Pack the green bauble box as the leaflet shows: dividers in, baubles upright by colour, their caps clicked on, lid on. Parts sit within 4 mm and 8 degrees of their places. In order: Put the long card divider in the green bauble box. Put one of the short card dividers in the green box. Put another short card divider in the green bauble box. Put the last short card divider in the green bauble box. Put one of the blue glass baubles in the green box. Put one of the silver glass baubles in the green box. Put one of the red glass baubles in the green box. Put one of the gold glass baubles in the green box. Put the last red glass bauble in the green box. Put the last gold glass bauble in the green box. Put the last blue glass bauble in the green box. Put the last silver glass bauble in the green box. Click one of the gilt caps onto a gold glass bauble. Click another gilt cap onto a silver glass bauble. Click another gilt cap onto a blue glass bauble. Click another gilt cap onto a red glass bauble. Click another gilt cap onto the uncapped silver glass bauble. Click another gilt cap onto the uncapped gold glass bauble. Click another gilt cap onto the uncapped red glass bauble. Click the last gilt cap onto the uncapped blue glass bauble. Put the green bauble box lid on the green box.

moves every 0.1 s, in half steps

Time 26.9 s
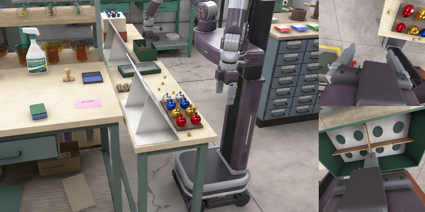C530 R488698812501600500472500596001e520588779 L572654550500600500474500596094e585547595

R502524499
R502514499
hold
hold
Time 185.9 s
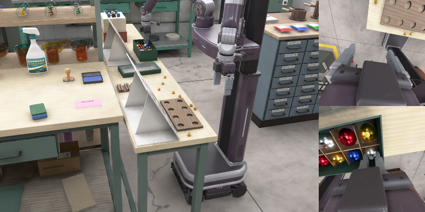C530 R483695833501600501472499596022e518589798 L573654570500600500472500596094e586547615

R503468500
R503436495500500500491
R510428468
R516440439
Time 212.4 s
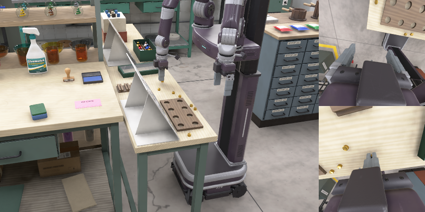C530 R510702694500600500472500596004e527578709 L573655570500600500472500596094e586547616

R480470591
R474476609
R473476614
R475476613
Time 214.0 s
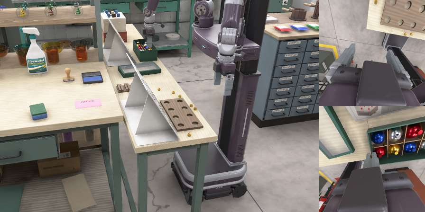C530 R489684785500600500472501596004e521566770 L573654570500600500472500596094e586547615

R475496613503500500500
R473496614
R475496613
R475496613
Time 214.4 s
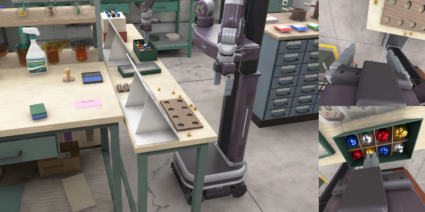C530 R484683809501600500472500596004e520572783 L573654570500600500472500596094e586547615

R477498609
R480498591
R484498571
R491498545
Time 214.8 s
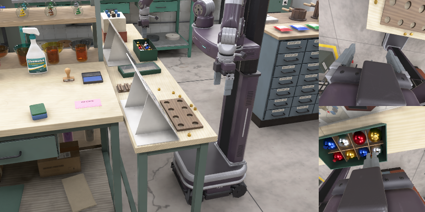C530 R480683829501600500472500596004e519580793 L573654570500600500472500596094e586547615

R495498525
R499498511
hold
hold
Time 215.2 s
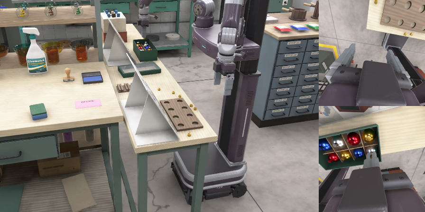C530 R479683832500600501472499596004e519582795 L573654570500600500472500596094e586547615

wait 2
R502498499
R502498496
hold
R502498499
hold
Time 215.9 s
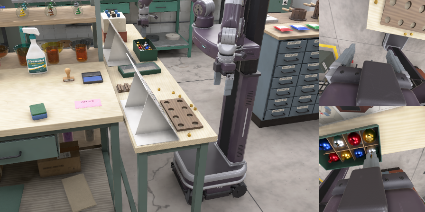C530 R479683832500600501472500596004e519582794 L573654570500600500472500596094e586547615

hold
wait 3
R507506499
R511516501
R511520501
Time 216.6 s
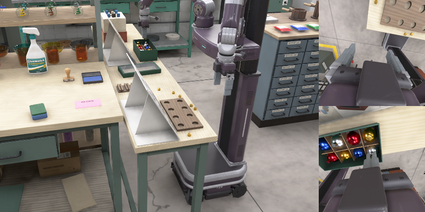C530 R480685832501600500472500596004e519583795 L573654570500600500472500596094e586547615

R508520501
R506522500
R504522499
R503514500
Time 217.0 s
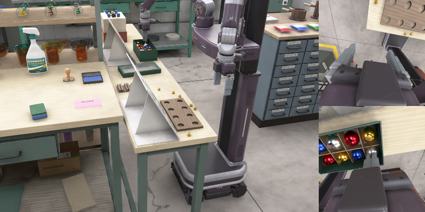C530 R481690832501600500472500596004e518586796 L573654570500600500472500596094e586547615

hold
hold
hold
R501500502
R501504502
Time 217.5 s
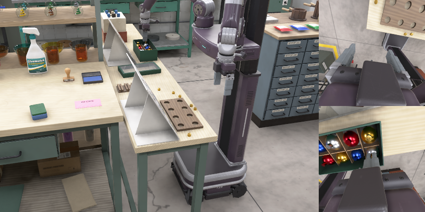C530 R481691832500600501472500596004e518586796 L573654570500600500472500596094e586547615

R501508502
R501512502
R503512500
R503512500
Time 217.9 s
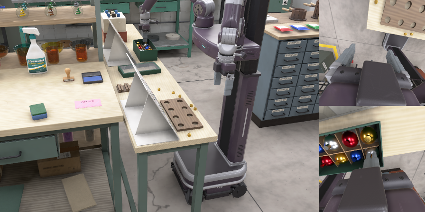C530 R481692832500600501472499596004e518588796 L574654570500600500472500596094e586547615

R503514500
R503512500
R503504500
R503496500500500500510
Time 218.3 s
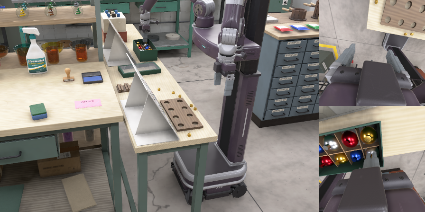C530 R481692832500600501472499596004e518588796 L574654570500600500472500596094e586547615

R502496499500500500509
R500496500
hold
hold
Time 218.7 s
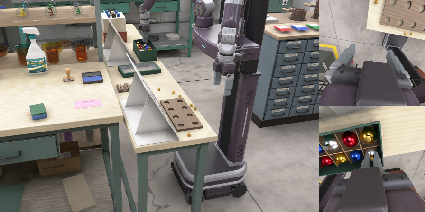C530 R481692832501600501472499596013e518588796 L573654570500600500472500596094e586547616

hold
hold
hold
R503484500 L503490500
R505466496 L499480498500500500460
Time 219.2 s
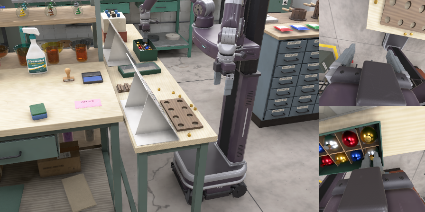C530 R481691832501600501472499596013e518587796 L573654570500600500472500596094e586547616

R509452479 L485488492500500500460
R515446456 L469506485500500500460
R524460430 L455544478500500500460
R530482409 L448576473500500500476
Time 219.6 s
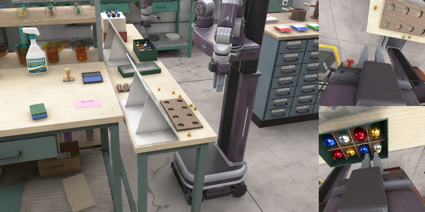C530 R484681824500600501472499596013e521575790 L567656568500600499472501596014e582549613

R534494401 L447592474
R534496401 L445592476
R537496401 L447594477
R536496404 L447592477
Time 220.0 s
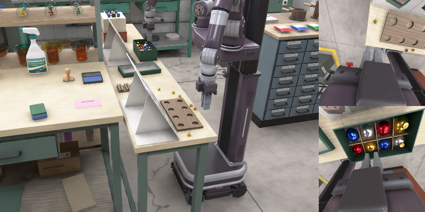C530 R490680803500600502472498596013e524566779 L555675562501600500472500596013e572564601

R537496401 L447592477
R535496402 L449586477
R535498405 L457574484
R533498412 L468554487
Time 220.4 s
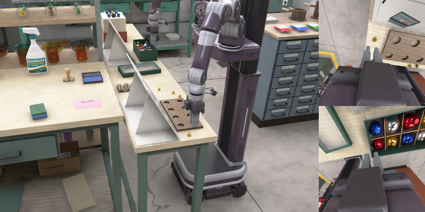C530 R497679782500600502472498596013e527560767 L544694557501600501472500596013e563582594

R527498427 L481532493
R520498446 L490518495
R514498467
R509500482 L500500503
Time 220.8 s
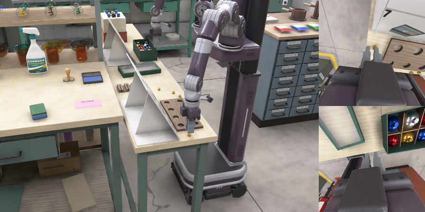C530 R501679770500600502472498596013e528558760 L541699556501600500472500596013e561588593

R505500493497500500500
R502500499
hold
hold
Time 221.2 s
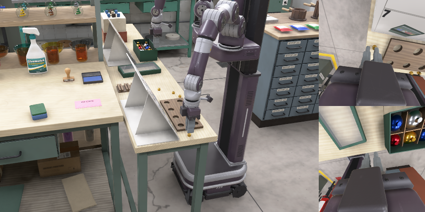C530 R502679768500600501472499596013e528558760 L540699556500600500472500596013e561587593

hold
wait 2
R501500504 L504496502
hold
hold
